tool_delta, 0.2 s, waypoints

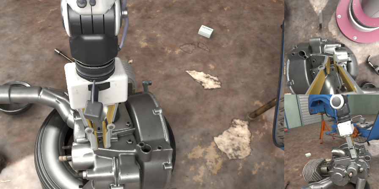R -29 538 288, 5 98 -20, -96 -1 -26, 13. Camera 871, 8 79 60, 99 -10 0

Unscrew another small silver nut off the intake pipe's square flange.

R500499507500500499510
